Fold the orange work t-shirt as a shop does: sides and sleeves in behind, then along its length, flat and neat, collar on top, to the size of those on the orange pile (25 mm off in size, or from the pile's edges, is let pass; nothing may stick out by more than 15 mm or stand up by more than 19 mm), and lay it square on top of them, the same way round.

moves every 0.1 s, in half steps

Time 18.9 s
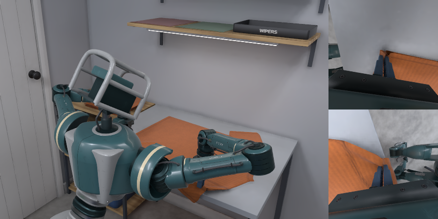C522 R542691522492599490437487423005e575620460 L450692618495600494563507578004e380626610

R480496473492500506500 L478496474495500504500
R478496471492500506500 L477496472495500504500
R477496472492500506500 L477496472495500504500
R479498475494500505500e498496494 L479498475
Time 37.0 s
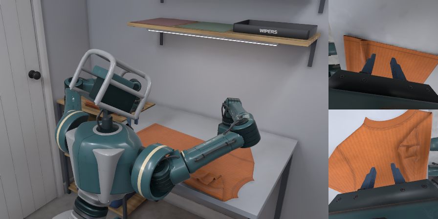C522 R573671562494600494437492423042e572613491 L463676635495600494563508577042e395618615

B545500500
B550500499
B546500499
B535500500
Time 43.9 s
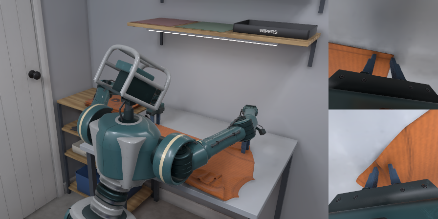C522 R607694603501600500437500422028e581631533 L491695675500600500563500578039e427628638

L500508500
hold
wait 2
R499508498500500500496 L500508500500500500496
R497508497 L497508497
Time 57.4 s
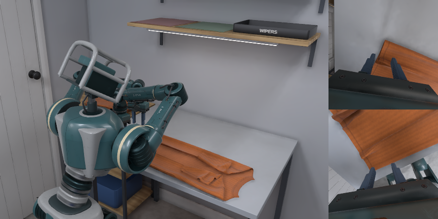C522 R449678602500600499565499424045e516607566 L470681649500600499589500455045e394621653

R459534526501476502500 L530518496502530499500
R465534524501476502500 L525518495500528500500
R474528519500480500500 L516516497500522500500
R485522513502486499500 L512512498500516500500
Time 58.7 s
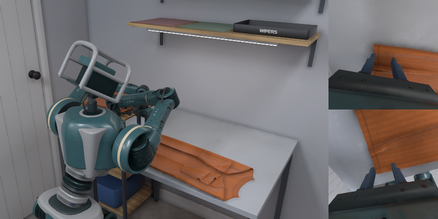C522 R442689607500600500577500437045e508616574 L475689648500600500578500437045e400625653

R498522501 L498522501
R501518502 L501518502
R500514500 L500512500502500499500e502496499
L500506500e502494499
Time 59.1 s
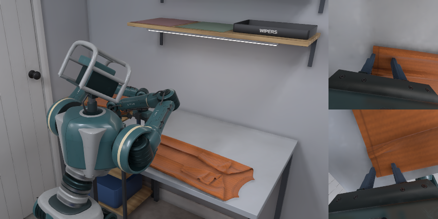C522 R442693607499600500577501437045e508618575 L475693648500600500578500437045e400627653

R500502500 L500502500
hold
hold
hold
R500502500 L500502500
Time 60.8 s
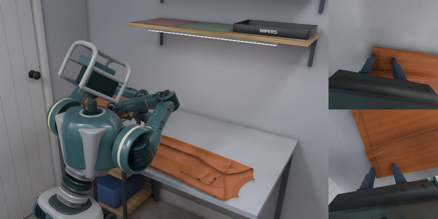C522 R442695607499600500577501437045e508619575 L475694648501600500578500437045e401627654

R500504500500498500494 L500506500498500501494
R503504497 L503506497
R506506495 L505506496500500500494
R509506495499500498494 L506506495500500500494
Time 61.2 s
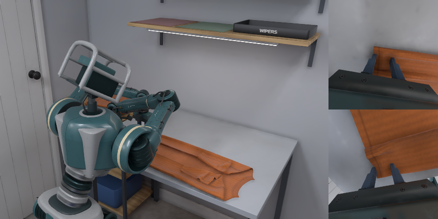C522 R443695607499600500578501437036e508619575 L475694648500600501578500437034e401627653

R509504495 L508506494
R508506494500500500494 L508506494500500500494
R508506494 L508506494
R508504494500500500494 L508508494499500498494
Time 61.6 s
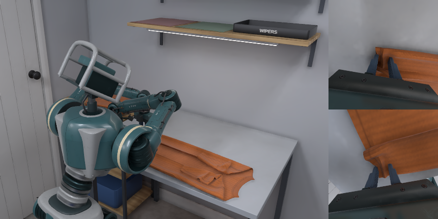C522 R444695606499600501578501437024e510618574 L477694646500600501578500437024e403627653

R509506492 L506506495
R508506494497500500494 L506506495498500501494
R509506495 L506508495
R506506498500500500494 L505508496500500500494
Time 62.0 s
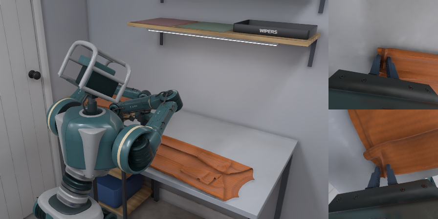C522 R445695605499600500578501437015e511618573 L478694645500600501578500438014e404627653

R503506497
R502506499499500498495 L502506499498500501496
hold
R502506499500500500497 L500508500500500500497
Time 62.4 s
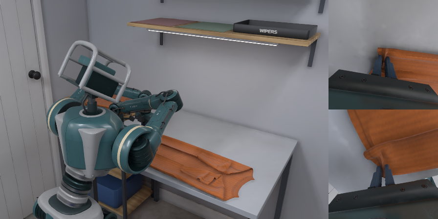C522 R446695605500600500578500437008e511618573 L478694645500600500578500438009e405627653

R502504499
hold
R500506500497500500500
R500506500497500500497 L499506498498502501497
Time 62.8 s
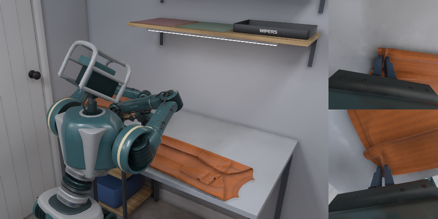C522 R446695605499600500578500437008e511618573 L478694645501600501578500438008e405627653

R502506499500500500504
R502506499500500500500 L500508500
hold
R500504500
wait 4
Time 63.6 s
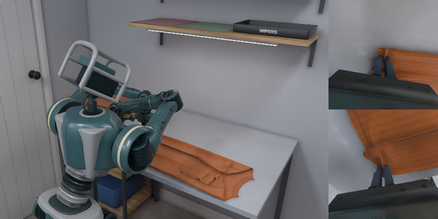C522 R446695605499600500578501437008e511618573 L478694645500600500578500437008e405627653

R503494497 L503496497
R508482494499500498500 L506486495
R512466490 L511470491
R515456487 L515456487
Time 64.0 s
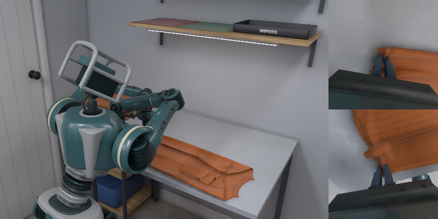C522 R447689603500600500578500437008e513616572 L480690644500600500578500437008e406626652

R518454485 L521452485
R523454484 L523454484
R521454482 L523454484
R523456481 L524456482
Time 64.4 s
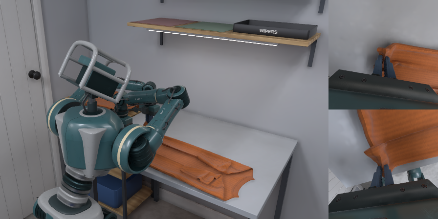C522 R452679599500600500578500437008e518611567 L485680640500600500578500437008e410622651

R523458481 L524458482
R526458481 L527458483e526474484
R527460480 L529460481
R529460478 L529460478
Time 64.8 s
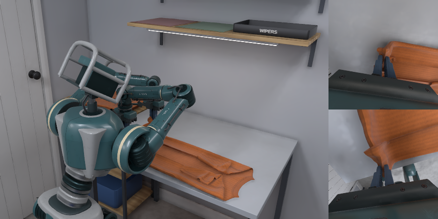C522 R458670595500600500578500437008e524607561 L491670636500600500578500437008e416617647

R529462478 L529462478
R528462477 L529462478
R529462476e523482465 L530462477
R529464478e520482465 L529462478
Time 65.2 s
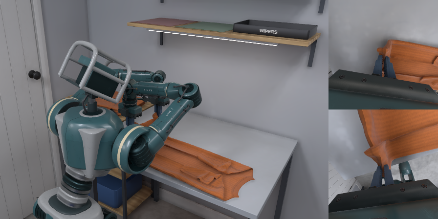C522 R464662590500600500578500437008e529604553 L497662631500600500578500437008e422613643

R524470482 L524470482
R515478487 L517480489
R508490494 L509490495
L503496497
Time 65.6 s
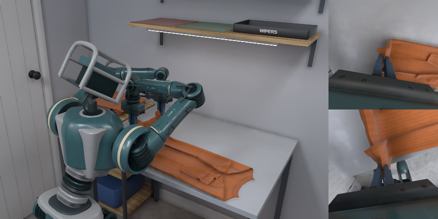C522 R467658588500600500578500437008e532602549 L500658629500600500578500437008e426611640

hold
R500500500
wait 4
B500499500
B500497500
B500494500
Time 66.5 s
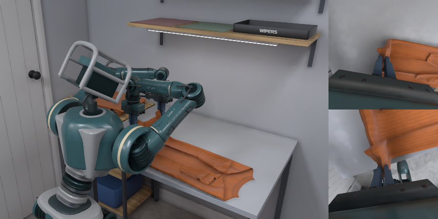C522 R467658587500600499578500437008e532602548 L500658629500600500578500437008e427611640

L500500500 B500491500
B501487500
B501483500
B501480500
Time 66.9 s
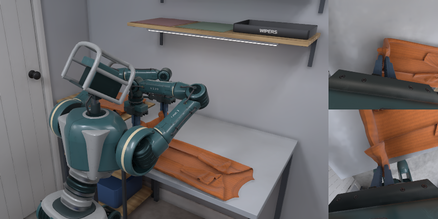C522 R472658584500600499578500437008e537602545 L505658626500600500578500437008e431611637

B500478500
B501475500
B501472500
B501469500
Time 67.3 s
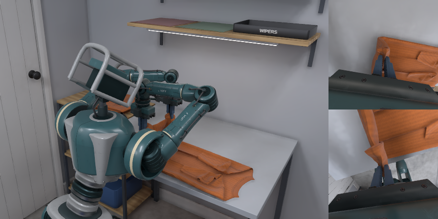C522 R480658578500600499578500437008e545602539 L513658619500600500578500437008e440611630

B501467500
B501466500
B501465499
B501463499
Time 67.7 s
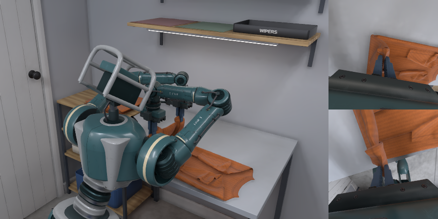C522 R492658569500600499578500437008e557602530 L525658610500600500578500437008e451611621

B501462500
B501461500
B501461500
B501461500
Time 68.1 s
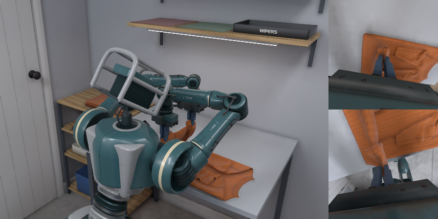C522 R505658558500600499577500437008e570602519 L538658600500600500578500437008e465611611

B501461500
B502461500
B502463500
B501464500
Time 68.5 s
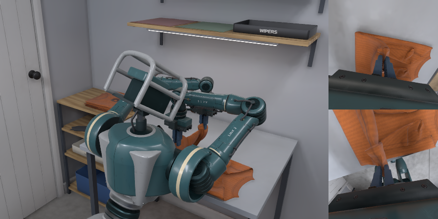C522 R519658548500600500577500437008e584602509 L552658590500600500578500437008e478611601

B501466500
B501467500
B501469500
B501472500
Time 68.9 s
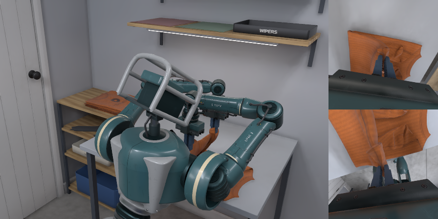C522 R530658540500600500577500437008e595602501 L563658581500600500578500437007e490611592

B501475499
B500477499
B500480500
B500484500
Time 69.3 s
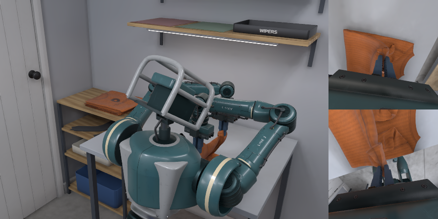C522 R538658533500600500577500437008e603602494 L571658574500600500578500437007e498611586

B501487500
B501490500
B500493500
hold
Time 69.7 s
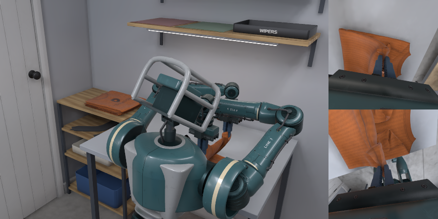C522 R542658531500600500577500437008e607602492 L575658572500600500578500437007e501611583

hold
hold
hold
hold
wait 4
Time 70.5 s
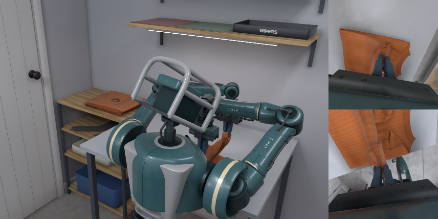C522 R542658530500600500577500437008e607602491 L575658572500600500578500437007e501611583

R505506496501500502500 L505506496503500500500
R511514491501500504500 L511512491504500502500
R518520485502500506500 L518520485507500502500
R523526481504500507500 L523526484508500504500
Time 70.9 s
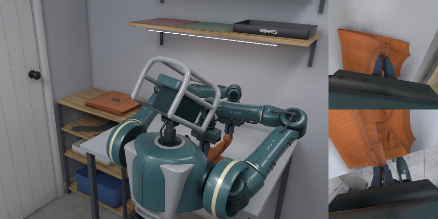C522 R544661529497600501577502437008e610604489 L577661570499600503578503437007e504612582

R523528481503500510500 L524528482511500504500
R524530482503500510500 L524528482511500504500
R521530482503500510500 L524530482510500502500
R521530482503500510500 L523530484510500502500
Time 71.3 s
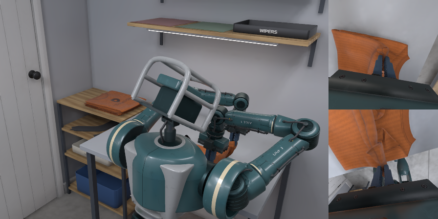C522 R549667525490599504577510437008e619611482 L582667566496599511577510438007e512613578

R521530482502500509500 L521532482511500504500
R521532482503500510500 L523532484511500504500
R520532483503500510500 L521532485509500505500
R520534486503500510500e523528459 L521532485509500505500
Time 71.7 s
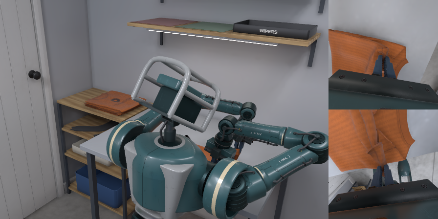C522 R554674521482598506576518437008e625619474 L587674563493598518577517439007e519616572

R518534485503500510500 L518534485509500505500e532510470
R518534485503500510500 L518534487509500505500
R518534485503500510500 L518532487512500505500
R517534486505500512500 L518534487512500505500
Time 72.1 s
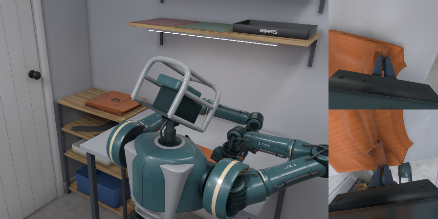C522 R558681518475596508574525438008e630625465 L591681560489596526576525440007e526619566

R517534489506500513500 L518536487514500507500
R515534490504500515500 L517534489512500508500
R511528491505500512500 L511528491512500508500
R508520494505500509500 L506520495509500505500
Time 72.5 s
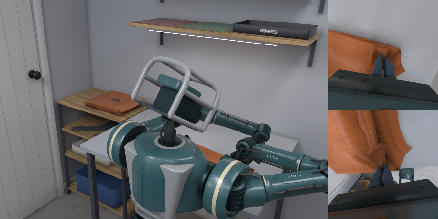C522 R561688516465593512571535439008e633634455 L595688557483592534575535443007e533624558

R505510496502500506500 L503512497505500503500
R502504499
hold
hold
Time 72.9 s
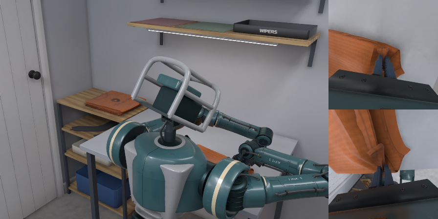C522 R561690515463592513571537440008e633635452 L595690557482591537574537444007e534626556

hold
R500500500500500500522 L500498500500500500523
R502498499 L502498499
R509498495499500498500 L509500495497500497500
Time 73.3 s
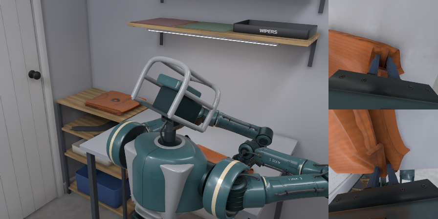C522 R562690515463592513571537440026e633635452 L595690557482591536574537444026e534626556

R517500489495500494500 L518500487495502494500
R526500481491500489500 L526498478491502489500
R532496473488498486500 L534496472489502483500
R537494469486498480500 L537494469486502480500e499492498
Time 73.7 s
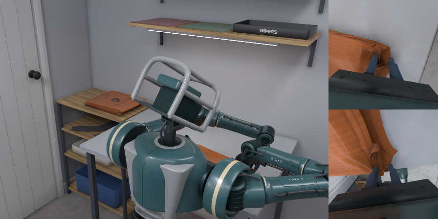C522 R568689510471595506574527438030e633634450 L601689552491595530576526441030e535626555

R537492469485498476505 L537492469482502479505
R532488476485498473500 L531488474481502477500
R524482482485498473512e492464530 L522482479479502478510
R512470490486500478500e491458533 L511468488483502483500
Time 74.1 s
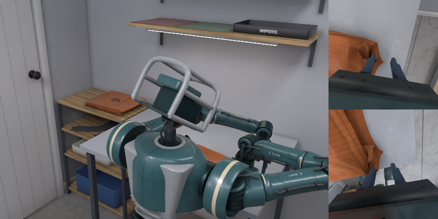C522 R574686505490599495577505437042e632628452 L607686547507598516578505438042e533625559

R503460497492500484505 L503458495487502487505
R498456501494498487500 L497456497488502492500
R497458503494498490503 L496458501489502493503
R497464503496500493500 L494466502493500495500
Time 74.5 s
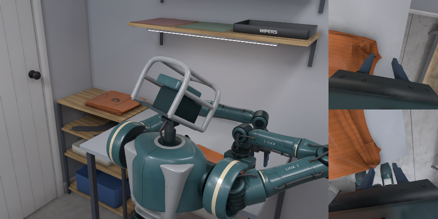C522 R574676506499600491578495437050e630620458 L607676546514599508577494436050e528621564

R497474503499500496500 L496476501496500498500
R500488500499500498500 L497488500
L500496500499500498500
hold
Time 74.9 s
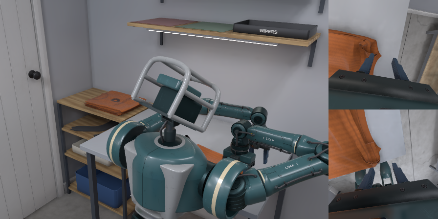C522 R573674506500600490578494437050e629618460 L606674546515599506577493437050e527620565

hold
R496500511499500496500 L492500506497500497500
R492500522495500491503 L485502513493500495503
R488502536491500486500 L477502522488502492500
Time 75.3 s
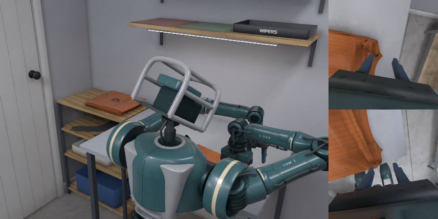C522 R572674509505599488577489437053e628617464 L604674548517598503577489437053e524620568

R486502543490498482500e466472581 L474502525484502487503e450504555
R486504546488498479500 L471504527482502484500e441510560
R486504546488498476504 L469504526480502483500e435518560
R489506543488498476500 L471506524480502483500
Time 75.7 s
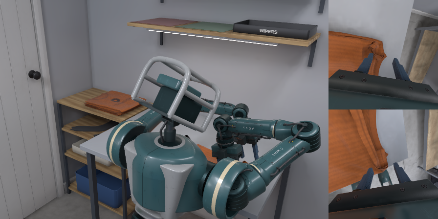C522 R569675519521596479575471440057e619612482 L598675554529595490573471438055e512622581

R491506539487498475500 L474508522480502483504
R492508530488500476500 L480510517480502483500
R492514522489500481500e447482549 L485514513482502484500
R493528516493498488500e457482536 L486528512488500492500
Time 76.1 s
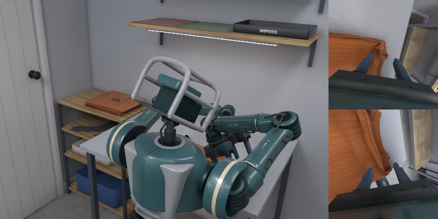C522 R568678525536589470569454444057e608609496 L594678557540589477568454442059e500630590

R493540514498498494503e473500527 L486540512
R495540509e491514518 L492540509
R498530504501500502500e498514510 L495532504
R498516501 L498516501
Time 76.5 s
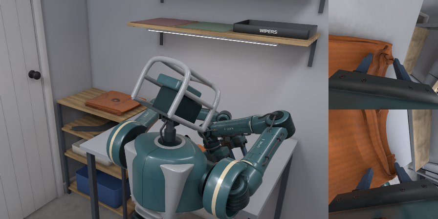C522 R567685526537588470568453445060e604610501 L592685559540588476568454443059e498634592

L500504500500500500500
hold
L500500500
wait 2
R502502499 L502502499
R503506497 L502506499
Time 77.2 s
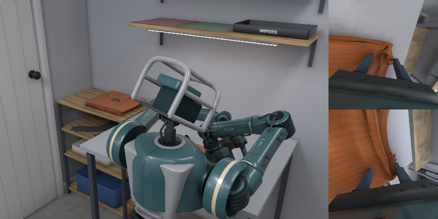C522 R567685526537588471569453444060e604611501 L592685559540588476568454443059e498635592

R503508497 L503508497
R503508497 L503508497
R503506497 L504506499499500498500
R502506496 L503506500
